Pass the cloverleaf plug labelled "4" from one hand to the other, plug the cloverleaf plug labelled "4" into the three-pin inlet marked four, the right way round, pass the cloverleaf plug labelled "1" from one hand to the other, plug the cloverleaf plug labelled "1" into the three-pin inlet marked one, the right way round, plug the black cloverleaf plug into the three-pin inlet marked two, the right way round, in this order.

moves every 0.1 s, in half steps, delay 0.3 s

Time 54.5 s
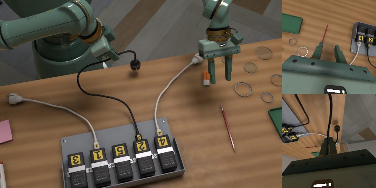C558 R487701407543589513472500596005e394673403 L566708389515580442402502479039e547677491

R562498498502522486500
R563518494500528484500
R549550492500528487500
R528574489499524492500
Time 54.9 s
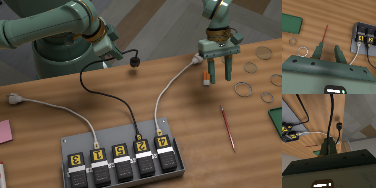C558 R491700407546588511477500597005e397673404 L566708389515580442402502479039e547677491

R506584490498518499500
R491582492500514503500
R484578494500508506500
R481572494499506507500
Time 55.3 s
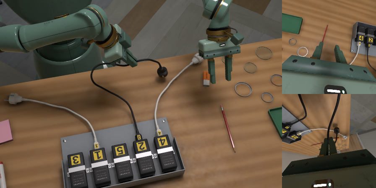C558 R502709405555584502496500600005e402682408 L566708389515580442402502479039e547677491

R481564494499504507500
R483558496499502507500
R484552497499502507500
R486546498500502506500
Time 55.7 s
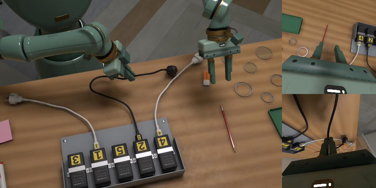C558 R500724404552585499503500600005e399690409 L566708389515580442402502479039e547677491

R487540500500500506500
R490534499499500504500
R496520499
hold
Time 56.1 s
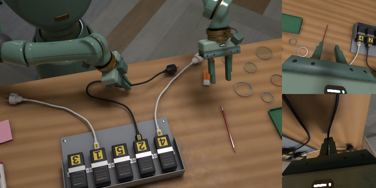C558 R496737403547588498505500600005e398695410 L566708389515580442402502479039e547677491

hold
hold
R500498503500500500540
R500500503500500500540
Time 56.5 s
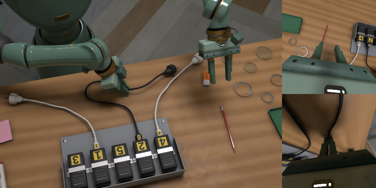C558 R495742403545589497506500600005e398697411 L566708389515580442402502479039e547677491

R500500500500500500532
R500498500
R493486502
R482468503
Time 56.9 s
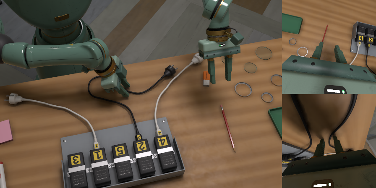C558 R495742403545589497506500600044e398697411 L566708389515580442402502479039e547677491

R470452498
R459442496
R448434493
R440432490
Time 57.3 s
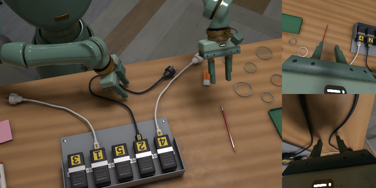C558 R493739403545589497506500600046e396696410 L566708389515580442402502479039e547677491

R437434488
R435442484
R438450483
R441456483
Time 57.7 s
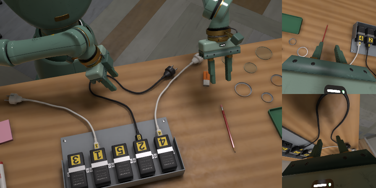C558 R483726401546589497506500600046e387690404 L566708389515580442402502479039e547677491

R446464486
R455470485
R467480490
hold
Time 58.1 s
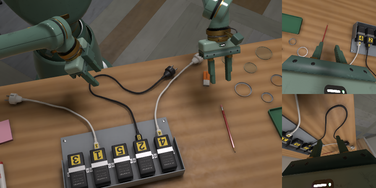C558 R470715398546589497506500600046e375685400 L566708389515580442402502479039e547677491

R496498499
hold
hold
hold
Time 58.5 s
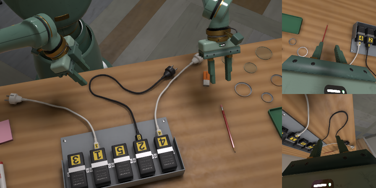C558 R463711395546589497506500600046e369683400 L566708389515580442402502479039e547677491

hold
hold
hold
hold
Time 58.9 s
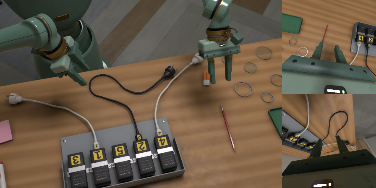C558 R463711395545589497506500600046e369682400 L566708389515580442402502479039e547677491

hold
hold
hold
hold
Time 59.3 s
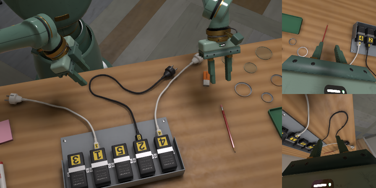C558 R463711395545589497506500600046e369682400 L566708389515580442402502479039e547677491

done
